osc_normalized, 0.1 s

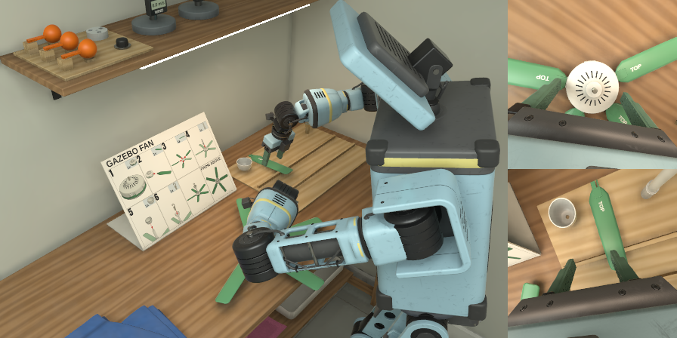R 484 -427 86, 24 -12 -96, -50 -86 -2, 64. L 412 -35 47, 33 -4 -94, -12 -99 0, 110. Base. Camera 80 1058 1098, 25 -79 -57, -95 -31 0

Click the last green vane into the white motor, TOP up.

[-0.005, -0.084, 0.004, -0.001, 0.009, 0.045, -0.17, -0.002, -0.006, -0.010, 0.006, 0.002, 0.109, -1.00, 0.000, 0.000, 0.000]
